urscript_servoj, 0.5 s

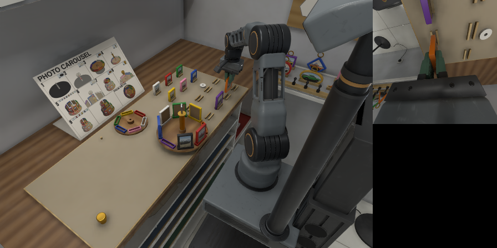R joints 51 21 100 0 59 -139, 345 -354 121, 0 0 -100, 100 -4 0, 9. Torso joints 443. Base. Camera -9 590 770, 39 -61 -69, -85 -53 -1
servoj([0.8924, 0.3597, 1.7391, -0.0005, 1.0373, -2.4224])
rq_move(230)
set_torso([0.443])
set_base([0.000, 0.000, 0.0000])

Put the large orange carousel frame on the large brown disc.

servoj([0.7785, 0.1192, 1.8944, 0.0003, 1.1298, -2.5161])
rq_move(255)
set_base([0.000, 0.000, 0.0002])
